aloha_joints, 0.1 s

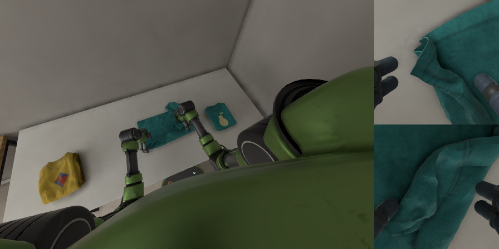R joints -7 -1 100 13 -73 163, 462 -145 43, -23 0 -97, -88 -42 21, 83, tips 0 -51 145, 12 50 147, -12 49 147. L joints -10 -7 105 15 -73 162, 419 127 41, -23 0 -97, 85 -49 -20, 83, tips 0 51 146, 12 -49 147, -12 -50 146. Torso joints 677. Base. Camera 89 -24 881, 39 -17 -90, -39 -92 0
[-0.179, -0.127, 1.840, 0.255, -1.277, 2.831, 0.66, 0.000, 0.051, 0.146, 0.012, -0.049, 0.147, -0.012, -0.050, 0.146, -0.124, -0.025, 1.743, 0.229, -1.280, 2.852, 0.66, 0.000, -0.051, 0.145, 0.012, 0.050, 0.147, -0.012, 0.049, 0.147, 0.677, 0.000, 0.000, 0.000]

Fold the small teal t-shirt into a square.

[-0.186, -0.154, 1.871, 0.249, -1.235, 2.826, 0.67, 0.000, 0.051, 0.146, 0.012, -0.050, 0.146, -0.012, -0.051, 0.146, -0.129, -0.052, 1.775, 0.226, -1.235, 2.846, 0.67, 0.000, -0.052, 0.145, 0.012, 0.051, 0.146, -0.012, 0.051, 0.147, 0.677, 0.000, 0.000, 0.000]
